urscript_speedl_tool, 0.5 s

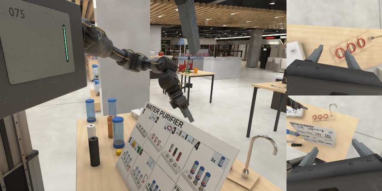R 123 -5 235, 32 86 39, 78 0 -63, 110. L 221 330 815, 49 87 -5, 9 -11 -99, 70. Base. Camera 480, 0 26 97, 100 0 0

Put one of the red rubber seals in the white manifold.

speedl(in_tool([0.000, 0.000, 0.000, 0.00, 0.00, 0.00]), a=5) # right
rq_move(0) # right
speedl(in_tool([0.021, 0.090, 0.006, 0.00, -0.01, 0.28]), a=5) # left
rq_move(93) # left
set_base([0.000, 0.000, 0.000])
